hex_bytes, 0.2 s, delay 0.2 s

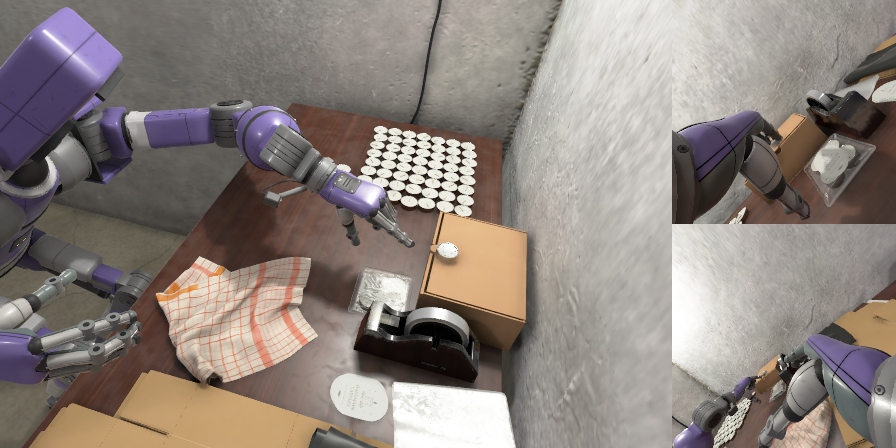R -262 415 302, 56 17 81, 83 -4 -56, 96, tips 15 -12 123, 21 106 124, 4 106 125, -13 107 122. L 100 524 522, 50 86 -10, -73 48 49, 67, tips 17 8 124, 16 -104 124, 6 -43 75, -10 -40 66. Camera 607, 3 68 73, 100 -4 0

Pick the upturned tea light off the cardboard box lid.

8008008008008008000008008008008008008008008008008008008007BB74E75986867FA059367FB7E17FF7F4859800800800800800800800
